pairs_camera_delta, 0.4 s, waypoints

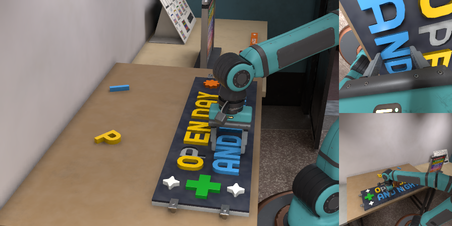R 162 93 1281, 0 88 47, -98 -9 17, 69. Base. Camera 718, 0 -88 -47

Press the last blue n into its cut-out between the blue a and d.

position x=+0 y=+2 z=+1 rotation rx=+0.0 ry=-0.4 rz=-0.3 grip=+15
